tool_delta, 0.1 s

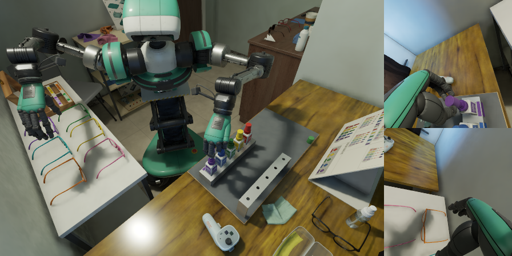R -495 429 481, 0 100 0, 21 0 -98, 96, tips 15 -12 123, 21 106 124, 4 106 125, -13 107 122, -28 104 102. L 40 528 422, 1 100 0, 38 -1 93, 15, tips 15 -30 125, 24 -61 125, 6 -59 126, -10 -42 56, -22 -41 51. Base. Camera 706, -4 70 71, 100 5 0

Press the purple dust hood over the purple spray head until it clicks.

R500500500t500500500 L499499505500501500486t501485496i499507498m500507497r500500500l501501500 B500500500
